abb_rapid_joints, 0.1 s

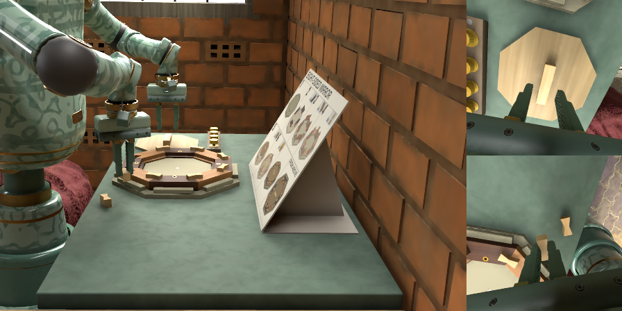R joints 75 37 -103 129 91 -98 4, 297 -122 894, 0 0 -100, -85 -53 0, 13. L joints 10 66 -31 132 89 -107 2, 296 320 884, 1 1 -100, -99 -14 -1, 37. Torso joints 375. Base. Camera 650 -1239 1284, -10 95 -29, 99 11 2
T_ROB_R: MoveAbsJ [75.4,36.8,-103.0,129.1,91.5,-98.1,4.4], vmax, fine, tool0;
T_ROB_R: g_MoveTo 12.6;
T_ROB_L: MoveAbsJ [9.6,66.4,-30.5,131.7,89.0,-106.7,1.9], vmax, fine, tool0;
T_ROB_L: g_MoveTo 36.6;
Set_torso [374.7];
Set_base [0.0,0.0,0.0];

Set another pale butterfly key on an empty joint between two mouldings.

T_ROB_R: MoveAbsJ [75.9,25.8,-103.6,125.5,93.5,-100.0,12.9], vmax, fine, tool0;
T_ROB_R: g_MoveTo 0.0;
T_ROB_L: MoveAbsJ [9.6,66.4,-30.5,131.7,88.9,-106.6,1.8], vmax, fine, tool0;
